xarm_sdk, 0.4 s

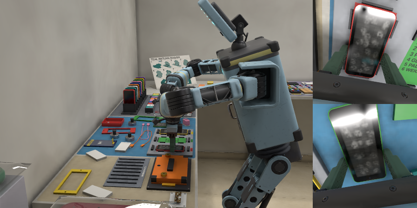R 433 -235 863, 0 0 -100, 0 -100 0, 69. L 377 131 876, 0 -1 -100, 0 -100 1, 63. Base. Camera 266 1549 1486, 13 -96 -27, -99 -12 -2
right.set_servo_cartesian([432.5, -235.5, 862.8, 179.8, 0.2, 0.1])
right.set_gripper_position(535)
left.set_servo_cartesian([377.2, 131.4, 876.0, 179.6, -0.1, 0.0])
left.set_gripper_position(488)
base.move(0.0, 0.0, 0.0)

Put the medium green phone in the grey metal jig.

right.set_servo_cartesian([432.6, -235.0, 868.3, 179.8, 0.2, 0.1])
right.set_gripper_position(458)
left.set_servo_cartesian([377.2, 131.9, 880.4, 179.6, -0.1, 0.2])
left.set_gripper_position(589)
base.move(0.1, -0.1, 0.0)
